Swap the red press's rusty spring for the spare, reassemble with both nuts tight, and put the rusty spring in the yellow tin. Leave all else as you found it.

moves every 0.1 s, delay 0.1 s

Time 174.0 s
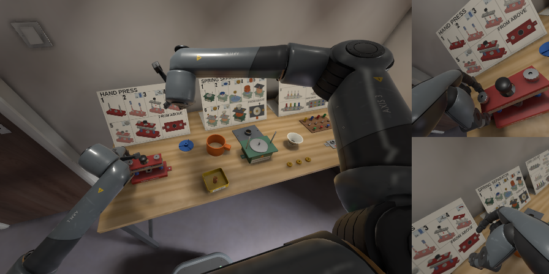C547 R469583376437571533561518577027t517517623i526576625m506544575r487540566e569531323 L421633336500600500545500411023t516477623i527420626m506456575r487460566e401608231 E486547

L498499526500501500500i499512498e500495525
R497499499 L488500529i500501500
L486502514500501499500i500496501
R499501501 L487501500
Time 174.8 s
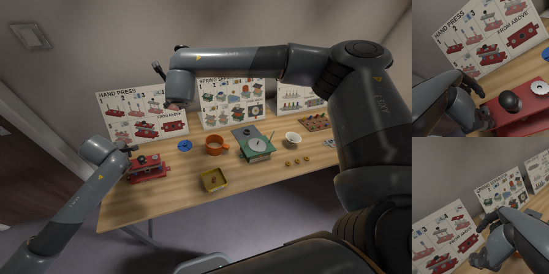C547 R468582376437570533561518577027t517517623i526576625m506544575r487540566e567531325 L415633344500600500544500410028t520487624i526430625m506456575r487460566e397606238 E486547

L495501492t498487499
R502500500 L504500487t501496500
R503499499 L507499484t502501500
L505499483t502503500
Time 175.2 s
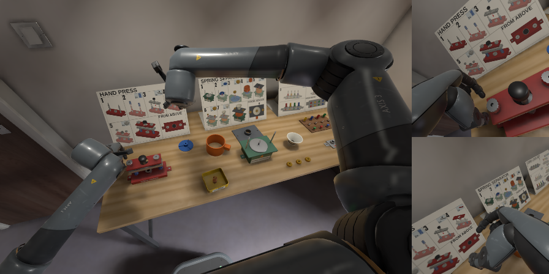C547 R469582376437571533561518577027t517517623i526576625m506544575r487540566e568531324 L413633340500600500543500410016t515475623i526429625m506456575r487460566e397605233 E486547

R500500500 L503500485
L505501491
L508501498
L513500503500501499500
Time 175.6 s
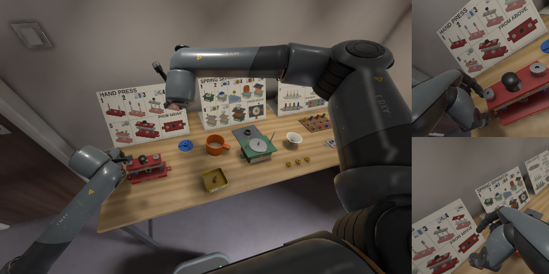C547 R469582376437570533561518577027t517517623i526576625m506544575r487540566e569531324 L415633335500600500543500410019t517477623i526427625m506456575r487460566e398606228 E486547

R501500499 L519500504i500504499
R502500499 L523500504
L522500501499502500500i499513498
L512500509i499516498
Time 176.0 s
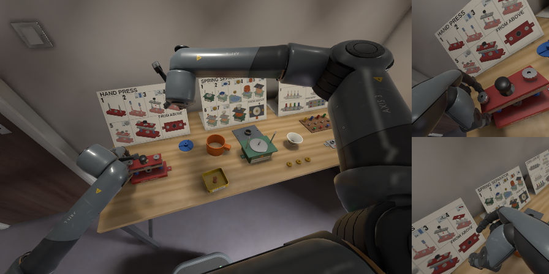C547 R469582376437571533561518577027t517517623i526576625m506544575r487540566e569531324 L421633336500600501543501410024t517478623i527419626m506456575r487460566e400607231 E486547

L498500527i499513498
L490500530i500502500e499494524
R498501502 L488501515500501499500i500496501
R498500501 L487501500
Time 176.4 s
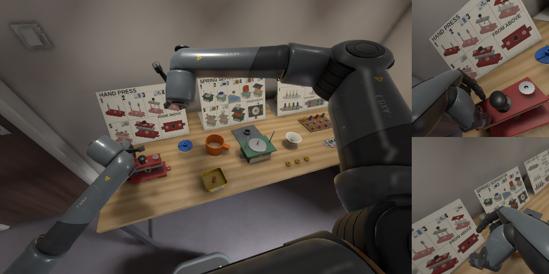C547 R469582376437570533561518577027t517517623i526576625m506544575r487540566e568531324 L421633345500600500542500409016t517478623i525434624m506456575r487460566e400607240 E486547

L483500494
R499499498 L480500495t495496499
L479501498500501501500t493493499i500499500
L484501497t494488499
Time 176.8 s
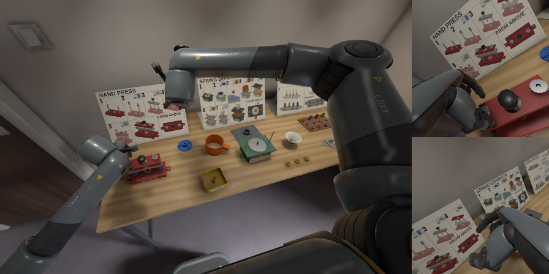C547 R468582376437570533561518577027t517517623i526576625m506544575r487540566e567531325 L415633344501600500541499409027t520486624i526430625m506456575r487460566e397605238 E486547

L495501492t497488499
R502500501 L504500487t500496500
L506498484t502501500
R502499499 L505499484t503503500
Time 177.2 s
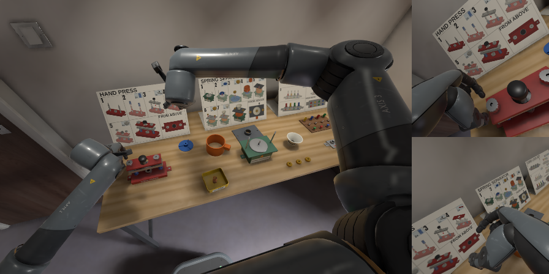C547 R469582376437571533561518577027t517517623i526576625m506544575r487540566e568531324 L413634340500600500540500408016t514475623i526429625m506456575r487460566e397605233 E486547

L503500485
L504501490
R499500500 L508501498500501500500
L513500502i500502500
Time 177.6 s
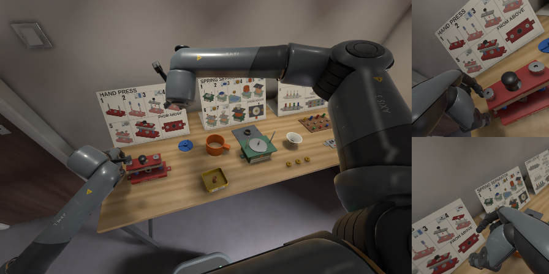C547 R469582376437570533561518577027t517517623i526576625m506544575r487540566e568531324 L414633335500600500541500409019t517478623i526428625m506456575r487460566e397605228 E486547

L519500504i500503500
R503500500 L522500503i500507499
L518501501i499513499
L511500498i499516498
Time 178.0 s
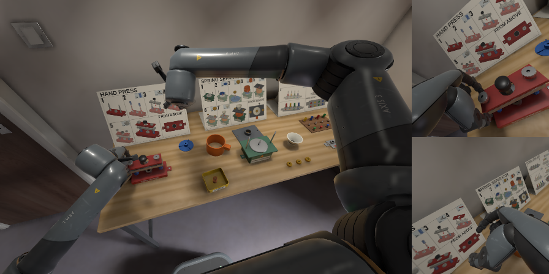C547 R469582376437571533561518577027t517517623i526576625m506544575r487540566e569531324 L420633336500600500541501409024t517478623i527419626m506456575r487460566e399607230 E486547

R499498498 L504500497i499515498
L502500498i499511498
L501500498i499508498
R499500500 L499500510
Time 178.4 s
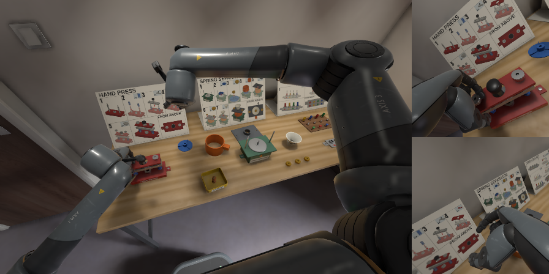C547 R469582376437570533561518577027t517517623i526576625m506544575r487540566e568531324 L422634336500600500540500408018t517478623i526431625m506456575r487460566e399607231 E486547

L495500529500501500500i500502499e500496525
L491500531i500498500e499494525
R501501501 L490500515i501494501
L488500500i501493502
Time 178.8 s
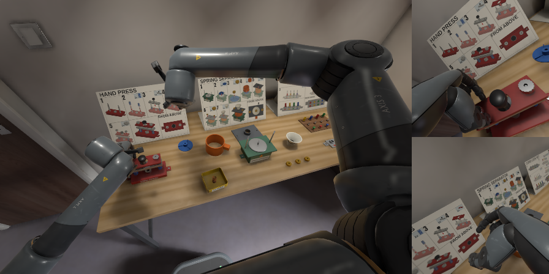C547 R468582376437570533561518577027t517517623i526576625m506544575r487540566e568531324 L421634345500600500539500408015t517478623i525436623m506456575r487460566e399606239 E486547

L483499495t498497500
L480500496
L480501499500501500500t494492499
L485501502t495488499
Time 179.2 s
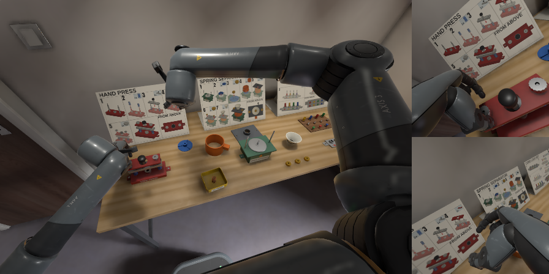C547 R469582376437570533561518577027t517517623i526576625m506544575r487540566e567531325 L415633344500600500539500408027t520487624i526430625m506456575r487460566e397605237 E486547

L494501502t498487499
Lt500492499
Lt501500500
L501499499t502503500
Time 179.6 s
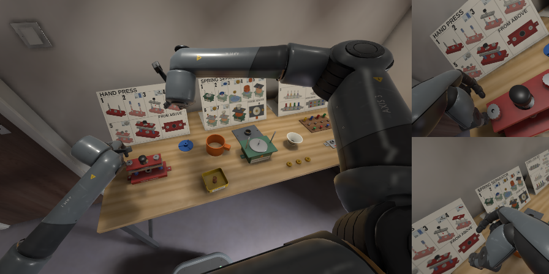C547 R469582376437571533561518577027t517517623i526576625m506544575r487540566e569531324 L412634344501600500538499407015t515474623i526430625m506456575r487460566e397604236 E486547

Lt503505501
L501500498
L507500483t502504501
L513499470t502504500
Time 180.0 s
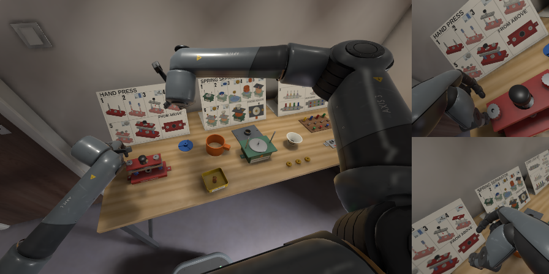C547 R469582376437571533561518577027t517517623i526576625m506544575r487540566e569531324 L412634344500600500538500407017t516476623i526430625m506456575r487460566e397604236 E486547

L513499478
L510500494500501501500t500501500
L512501501t499499500i499506499
L516501502t499498500i499509499
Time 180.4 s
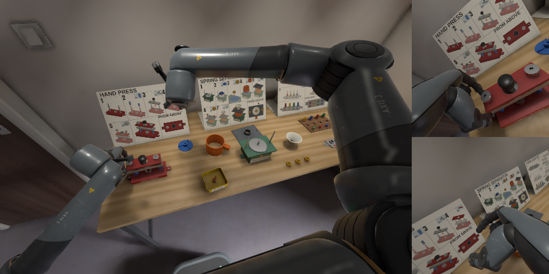C547 R469582376437570533561518577027t517517623i526576625m506544575r487540566e569531324 L417633337499600500538501407024t518480624i526422626m506456575r487460566e397606230 E486547

L517500500i499511498
L513500500i499512498
L503500513500501499500i499512498
L492500526i499508499
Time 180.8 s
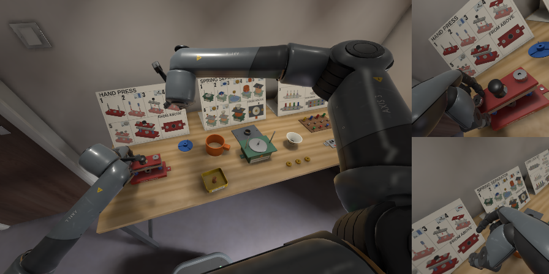C547 R469582376437570533561518577027t517517623i526576625m506544575r487540566e568531324 L422634337499600500537500407019t517478624i526429625m506456575r487460566e399607232 E486547

L488500520500501500500i500499500e496494515
L489501506i500495501
L488500498
L485500497t497495500i500497501
